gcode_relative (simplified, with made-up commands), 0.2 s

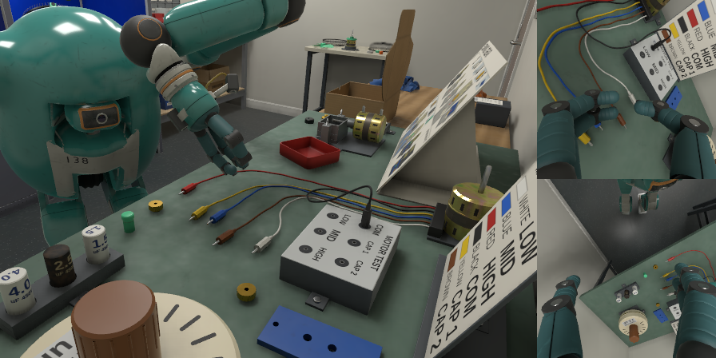R 355 -110 332, 0 0 -100, 0 100 0, 126, tips 0 -75 146, 12 74 147, -12 74 147. L 575 144 97, 54 41 -73, 84 -20 51, 18, tips 0 18 129, 12 -17 131, -12 -18 130. Base. Camera 1033 -115 338, -75 50 -44, 53 84 5

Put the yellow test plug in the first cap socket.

T2 G91 G1 X-11.7 Y-9.5 Z-1.9 A-6.5 B3.0 C4.2 S18.1
